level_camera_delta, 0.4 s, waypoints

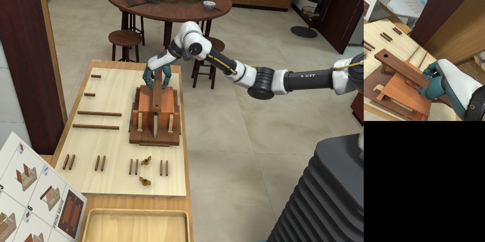R -27 606 938, 2 100 0, -100 2 -8, 26, tips 16 26 124, 21 67 125, 4 67 125, -13 67 122, -27 63 109. Base. Camera 777, 7 63 77, 99 -10 0

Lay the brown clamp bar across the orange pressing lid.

R500505499500500501485t499507498i501496499m500498499r500500500l500500500 B500500500
